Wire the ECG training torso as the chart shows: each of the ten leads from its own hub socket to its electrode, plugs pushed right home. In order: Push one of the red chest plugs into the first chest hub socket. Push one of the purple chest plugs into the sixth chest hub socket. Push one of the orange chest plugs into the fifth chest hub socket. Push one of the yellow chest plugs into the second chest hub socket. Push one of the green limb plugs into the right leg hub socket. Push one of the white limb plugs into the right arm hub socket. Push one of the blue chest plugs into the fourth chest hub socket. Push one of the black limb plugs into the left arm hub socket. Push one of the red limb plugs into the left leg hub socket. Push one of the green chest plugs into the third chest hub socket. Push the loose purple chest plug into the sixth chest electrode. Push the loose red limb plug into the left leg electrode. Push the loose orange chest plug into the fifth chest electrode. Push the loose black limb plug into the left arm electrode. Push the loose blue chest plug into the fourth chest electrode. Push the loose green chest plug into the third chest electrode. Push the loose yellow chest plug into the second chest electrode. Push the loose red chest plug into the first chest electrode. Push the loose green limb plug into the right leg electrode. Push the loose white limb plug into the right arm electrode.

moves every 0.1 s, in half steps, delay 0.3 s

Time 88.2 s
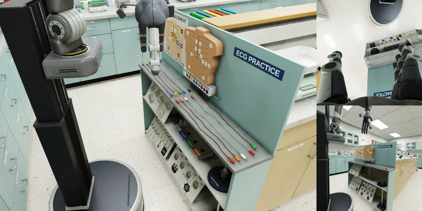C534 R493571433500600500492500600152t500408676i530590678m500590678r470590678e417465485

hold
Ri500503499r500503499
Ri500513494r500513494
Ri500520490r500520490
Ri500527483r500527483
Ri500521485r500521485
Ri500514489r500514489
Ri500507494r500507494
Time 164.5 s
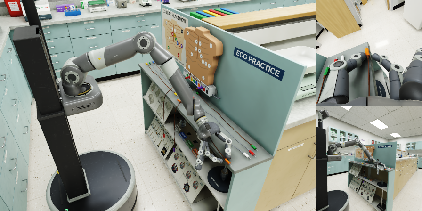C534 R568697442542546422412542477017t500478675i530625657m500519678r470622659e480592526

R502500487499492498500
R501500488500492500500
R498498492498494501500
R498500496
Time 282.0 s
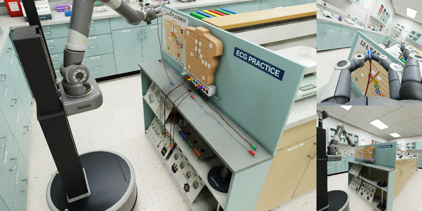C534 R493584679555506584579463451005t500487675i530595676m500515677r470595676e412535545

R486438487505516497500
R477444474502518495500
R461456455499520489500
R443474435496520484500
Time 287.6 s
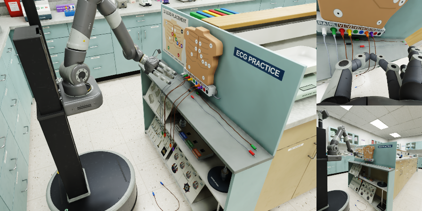C534 R513662573582555487507468405000t500490676i530611668m500510678r470610668e416538551

R488496504524494519500e477484465
R484496504522494520500e476486467
R479496502521494523500e477488465
R476494497521494523500e477488465
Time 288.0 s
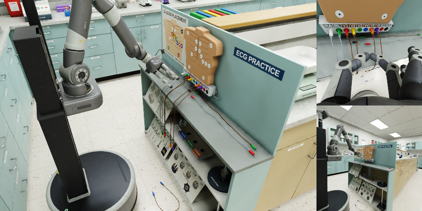C534 R512662574574567502514487402000t500490676i530611668m500510678r470610668e412534543

R471494497518494522500
R468494494516496521500
R468494490514496522500
R464494487514496522500
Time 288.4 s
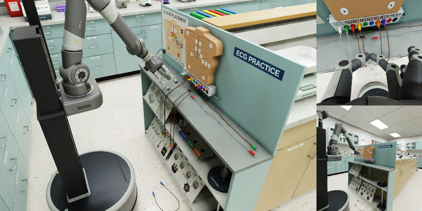C534 R507661574562577516518506402000t500490676i530611668m500510678r470610668e406532536

R464494487512498523500
R465496485509498522500
R466496486508498520500
R466494486508498519500
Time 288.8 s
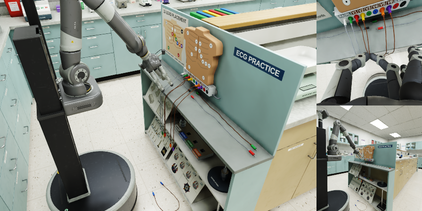C534 R499660572549583526519520404000t500490676i530611668m500510678r470610668e402530529

R468494485507500517500
R472494485506500515500m500498499
R476494488503498514500
R478496489502498512500
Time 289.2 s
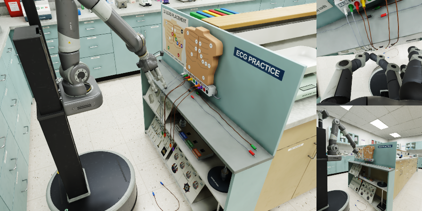C534 R490659569536588532516528405000t500490676i530611668m500510678r470610668e398529524

R484498490502500508500
R487498493501500506500m500497499
R491498496501500506500
hold
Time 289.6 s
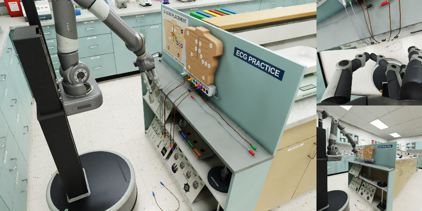C534 R484658567527590535513533406000t500490676i530611668m500510678r470610668e396529521

R498500501
hold
hold
hold
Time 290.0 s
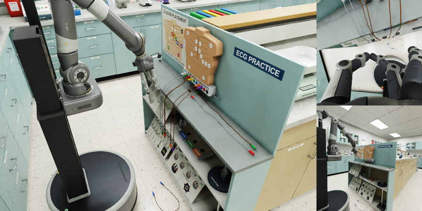C534 R483658566525590536512533407000t500490676i530611668m500510678r470610668e395529521

Rt500499500m500499500r500501500
Rt500484505i500503498m500516505r500504498
Rt500454510i500508494m500535508r500509494
Rt500436506i500512491m500565504r500511491
Rt500437497i500511491m500564496r500510491
Rt500457491
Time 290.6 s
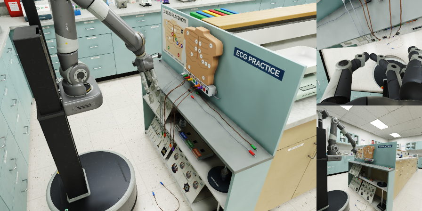C534 R483657566525590536513533407013t500482678i530612667m500519681r470613666e395529521

Rt500474491m500521493
Rt500486494
Rm500503498
R500502500t500497498m500500499
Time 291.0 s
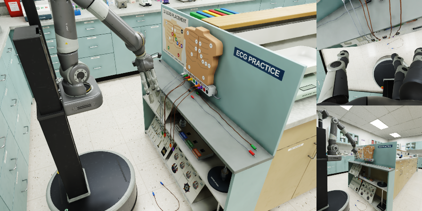C534 R483657566525590536513533407147t500416680i530624658m500586681r470624657e395529521

R500506500t500499500e501506497
R500514500e500516496
R500522500e498524496
R502528499e499530498
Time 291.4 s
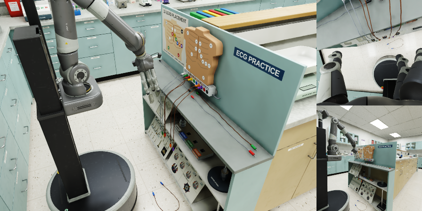C534 R483658566525590536512533407152t500408676i530624657m500590678r470624656e396530521

R500536500e500536500
R500544500e502540504
R500550500e506542508
R500548500e505540504
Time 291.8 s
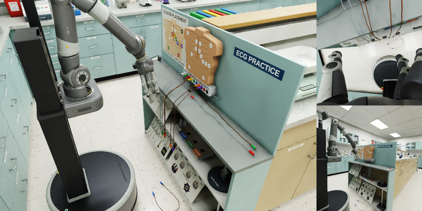C534 R483663566525590536513533407152t500407676i530624657m500590678r470624656e396536521

R500544500e501540502
R499540498e499540498
R499540498e499540498
R500540500e500540500
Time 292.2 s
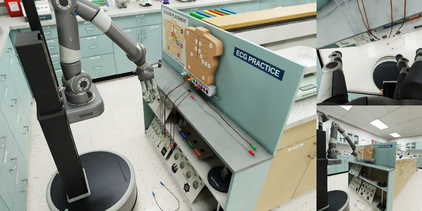C534 R483674566524590536513533407152t500407676i530624657m500590678r470624656e397545522

R500538500e497540499
R500540500e500540500
R500538500e500540500
R500538500e499540498
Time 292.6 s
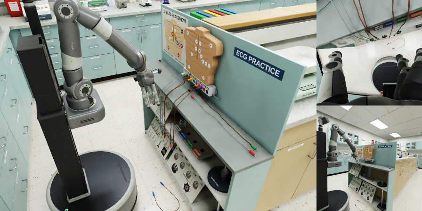C534 R483683566524590536513533407152t500407676i530624657m500590678r470624656e397554522

R500540500e500540500
R500540500e500540500
R500542500e500540500
R500540500e500540500
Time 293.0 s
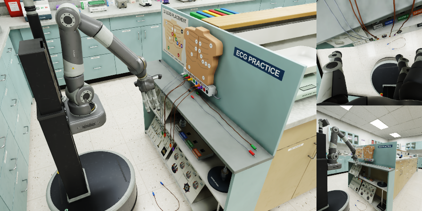C534 R483692566525590536513533407152t500407676i530624657m500590678r470624656e397563522

R500538500e497540499
R500538500e499540498
R500538500e499540498
R500540500e500540500
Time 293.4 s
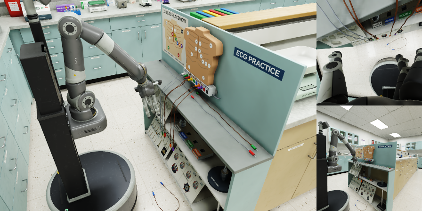C534 R483701566525590536513533407152t500407676i530624657m500590678r470624656e397572522

R501540497e500540500
R500540500e500540500
R500538500e499540498
R500540500e500540500
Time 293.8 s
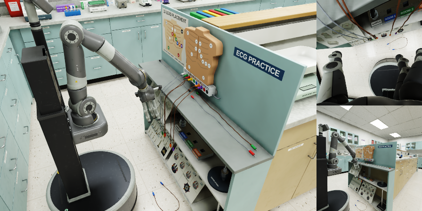C534 R483710566525590536513533407152t500407676i530624657m500590678r470624656e397581522

R500540500e500540500
R500542500e500540500
R500538500e497540499
R500538500e497540499
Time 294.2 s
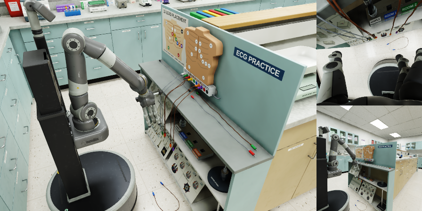C534 R483719566524590536513533407152t500407676i530624657m500590678r470624656e397590522

R500536500e496540497
R499532503e494540492
R500522500e494532492
R500514500e496518497
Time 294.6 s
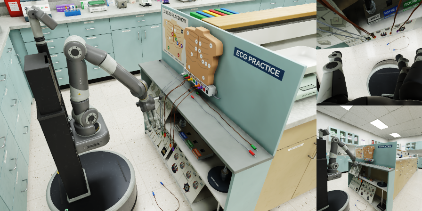C534 R483728566525590536512533407152t500407676i530624657m500590678r470624656e396599521

hold
hold
hold
hold
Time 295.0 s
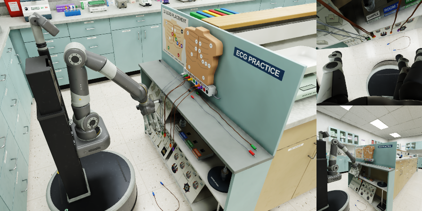C534 R483732566525590536513534407152t500407676i530624657m500590678r470624656e395604520

R499504498
R500508500e500508500
R502516499e500516500
R500522500e500524500
R500530500e499530498
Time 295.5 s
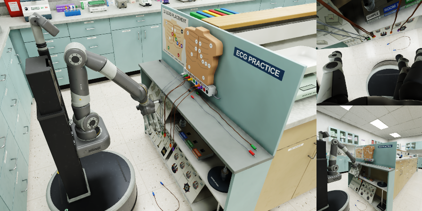C534 R483732566525590536513533407152t500407676i530624657m500590678r470624656e395604521

R500538500e500538500
R500546500e502542504
R500550500e505542506
R500550500e505542506
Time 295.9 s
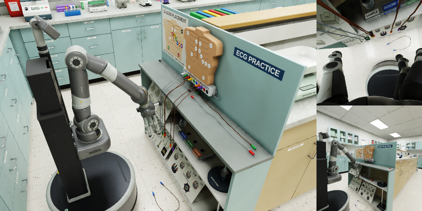C534 R483738566525590536513533407152t500407676i530624657m500590678r470624656e396611521

R500544500e501542502
R500542500e500542500
R500542500e500540500
R500540500e499540498
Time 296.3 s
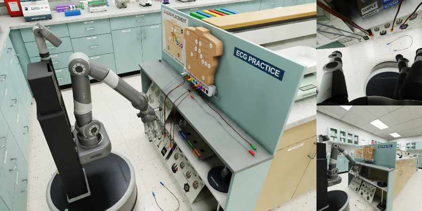C534 R483749566524590535513533407152t500407676i530624657m500590678r470624656e397621522

R500540500e499540498
R500542500e500540500
R500540500e498540501
R500540500e500540500
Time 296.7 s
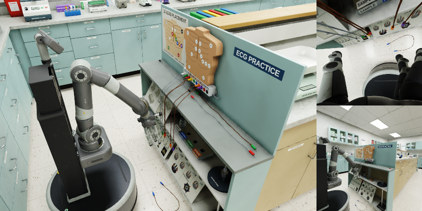C534 R483758566525590536513533407152t500407676i530624657m500590678r470624656e397630522

R499540498e499540498
R498538501e499540498
R502536499e497540499
R500540500e500540500
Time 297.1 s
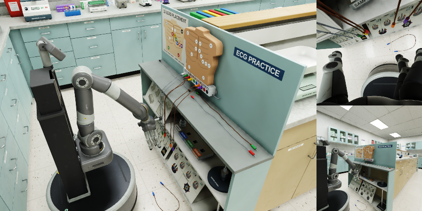C534 R483768566524590536513533407152t500407676i530624657m500590678r470625656e397639522

R500540500e500540500
R499542503e501540502
R501542497e501540502
R499538498e499540498
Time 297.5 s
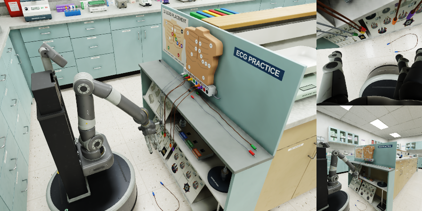C534 R483776566524590536513533407152t500407676i530624657m500590678r470625656e397648522

R500538500e499540498
R501540502e499540498
R500542500e500542500
R500540500e500542500
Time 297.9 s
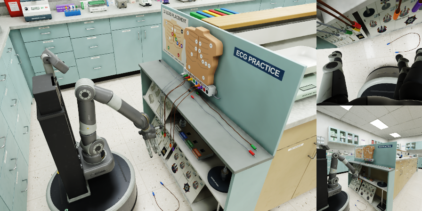C534 R483785566525590536513533407152t500407676i530624657m500590678r470625656e397657522

R500540500e499540498
R500538500e499540498
R500540500e498540501
R500540500e497540499
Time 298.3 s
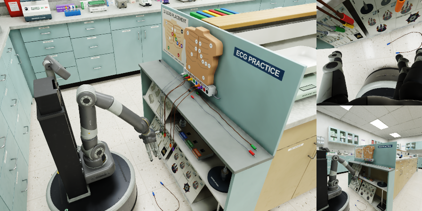C534 R483794566525590536512533407152t500407676i530624657m500590678r470625656e397666522

R500536500e495540496
R500526500e491538491
R502518499e495526494
R500510500e499512498
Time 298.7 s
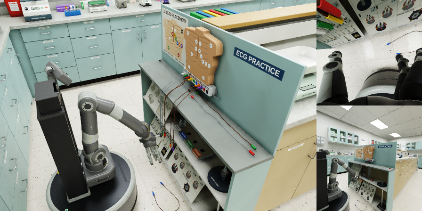C534 R483803566525590536513533407152t500407676i530624657m500590678r470625656e396675521

hold
hold
R504522495497508504500t500503499m500497500
R507542492495518507500t500511499m500488500
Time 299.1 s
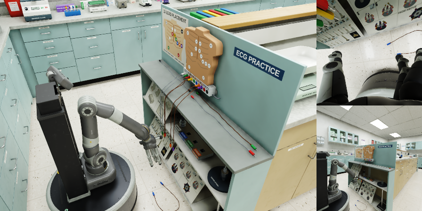C534 R483806566525590536513533407152t500407676i530624657m500590678r470625656e395679520

R511558490495526512500t500511499m500488500
R513566486493532513500t500510499m500489500
R515570485491534514500t500509500m500489500
R513570486491532514500t500508500m500488500
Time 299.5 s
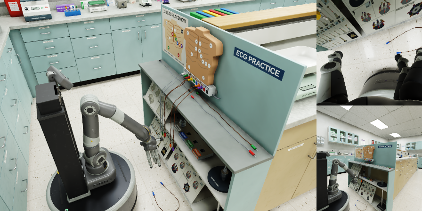C534 R485814565523592530499531405140t500417676i530624657m500579678r470625656e402679528

R513570486491532514500t500507500m500489500
R515568485491532514500t500507500m500488500
R514568484491532514500t500507500m500488500
R515570485493532513500t500508500m500488500
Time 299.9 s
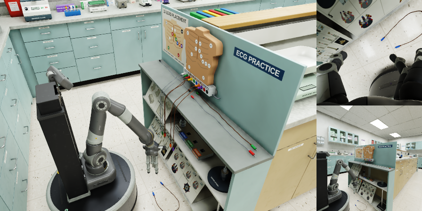C534 R487828562520596520475525406119t500425676i530624657m500567678r470625656e416684543

R515570485493532513500t500509500m500488500
R513570486491532514500t500509500m500488495
R513570486491532514500t500509499m500488489
R515568485491532514500t500510499m500487483
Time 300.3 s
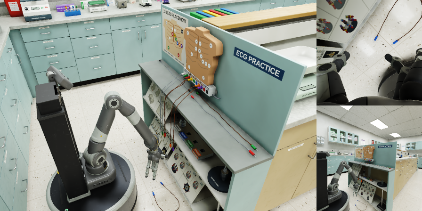C534 R490844558513599510450515415097t500433676i530624657m500553678r470625656e429695557

R513558486492528511500t500510500m500489487
R509544491495520507500t500510499m500490493
R504524495497510504500t500512492m500490498
R502508499t500512488m500494500
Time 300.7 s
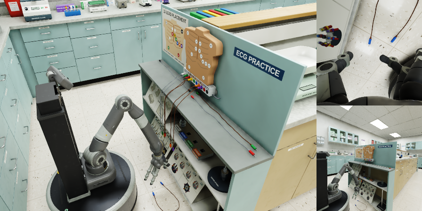C534 R493859555503600501429503429068t500444676i530624657m500535664r470625656e440709570

Rt500512484m500495500
Rt500511489m500496500
Rt500509494
Rt500507498
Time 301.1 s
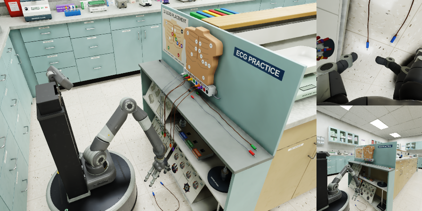C534 R494864554500600500425500434043t500459667i530624657m500525660r470625656e443713572

Rt500505500
Rt500505500
R500502500m500497499r500500501
R502518499t500503500m500499500
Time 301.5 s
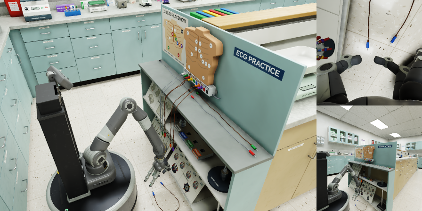C534 R494864554500600500425500434029t500470657i530624657m500522660r470625656e443712572

R503540501501502502500t500503499i500499501m500495498r500498502
R505562502t500507497i500494505m500490495r500494505
R506574503502502499500t500501500i500500501m500499500r500499500
R505566502t500500501i500502499m500505502r500502498
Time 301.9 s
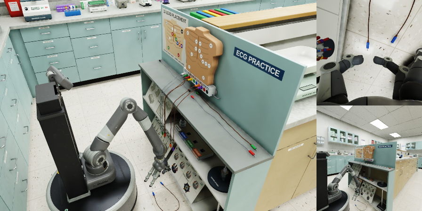C534 R495867554500600500425500434023t500474658i530624657m500520660r470625657e446716573

R503548501500502500500
R503538501t500500501
R500534500
R500532500i500502498
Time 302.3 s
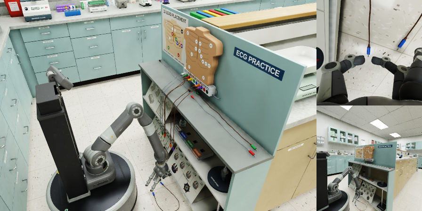C534 R496881554499600500424500436019t500476657i530625657m500519659r470623658e454726573

R500526500
R500516500
hold
hold
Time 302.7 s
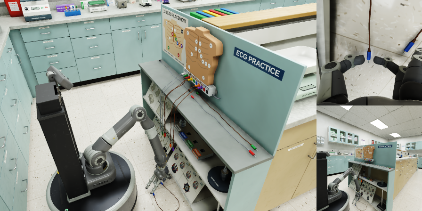C534 R496889554499600500423499436022t500476658i530623659m500521660r470624657e459731573

hold
R500502500
R500506500
R499508498
R500508500
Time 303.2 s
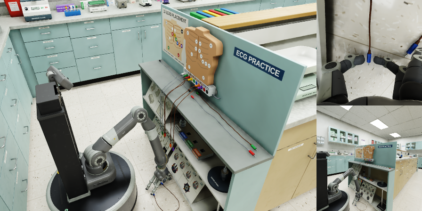C534 R496890554499600500423500436022t500476658i530623659m500521660r470624657e459731572

R500508500i500502498
R500508500
R500508500i500499501
R500500500
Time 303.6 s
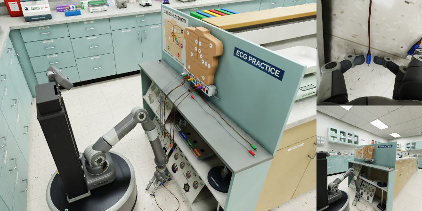C534 R496892554499600500423499436022t500476658i530624657m500521660r470624657e460733572

Ri500499501
Ri500499500
R500500500
Ri500498501
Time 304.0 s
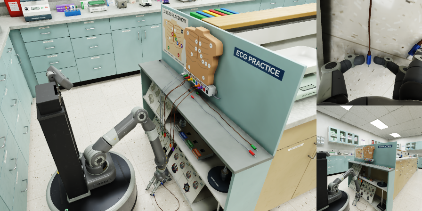C534 R496892554499600500423499436022t500476658i530625657m500521660r470624657e460733573

Ri500497502
Ri500497502
Ri500497501
Rt500505500i500503497m500495500
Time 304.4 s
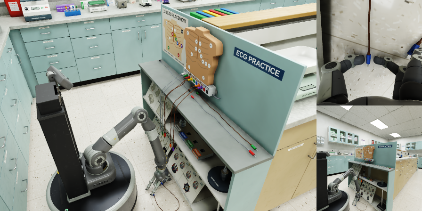C534 R496892554499600499423499436022t500476658i530622659m500521660r470624657e459733573

R502502504
R502500504
Rt500504500m500495500
hold
